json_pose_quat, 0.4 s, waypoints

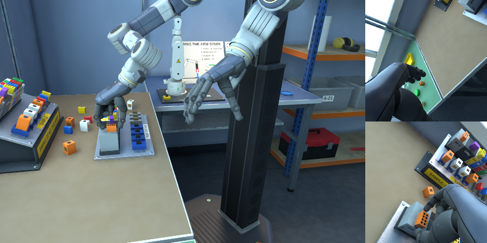R 482 -23 896, 0 0 -100, 93 -37 0, 22, tips 14 21 124, 16 72 125, 7 45 65, -10 42 58, -22 41 53. L 341 280 1003, 15 36 -92, -92 38 0, 96, tips 15 12 123, 21 -106 124, 4 -106 125, -13 -107 122, -28 -104 102. Base. Camera 727 716 1244, -52 -75 -40, -83 56 3
{"right": {"position": [0.482, -0.023, 0.896], "rotation": [0.000, 0.828, 0.560, 0.000], "gripper": 0.022, "thumb": [0.014, 0.021, 0.124], "index": [0.016, 0.072, 0.125], "middle": [0.007, 0.045, 0.065], "ring": [-0.010, 0.042, 0.058], "little": [-0.022, 0.041, 0.053]}, "left": {"position": [0.341, 0.280, 1.003], "rotation": [0.166, -0.544, 0.815, 0.110], "gripper": 0.096, "thumb": [0.015, 0.012, 0.123], "index": [0.021, -0.106, 0.124], "middle": [0.004, -0.106, 0.125], "ring": [-0.013, -0.107, 0.122], "little": [-0.028, -0.104, 0.102]}, "base": [0.000, 0.000, 0.000]}

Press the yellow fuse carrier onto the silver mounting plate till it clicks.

{"right": {"position": [0.481, -0.081, 0.931], "rotation": [0.000, 0.842, 0.539, 0.001], "gripper": 0.024, "thumb": [0.014, 0.019, 0.124], "index": [0.015, 0.073, 0.126], "middle": [0.007, 0.044, 0.073], "ring": [-0.010, 0.041, 0.064], "little": [-0.022, 0.040, 0.058]}, "left": {"position": [0.341, 0.281, 1.003]}}
